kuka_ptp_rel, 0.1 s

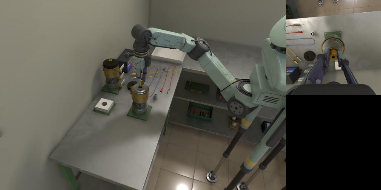R joints 36 116 -73 78 -67 110 54, 744 70 235, 0 -1 -100, 7 100 -1, 22. Torso joints 617. Base. Camera 491 809 822, 23 -71 -66, -94 -33 3

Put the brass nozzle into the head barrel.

PTP_REL {A1 0.04, A2 -0.17, A3 -0.12, A4 0.21, A5 -0.10, A6 -0.20, A7 0.05}
GRIP(0.0)
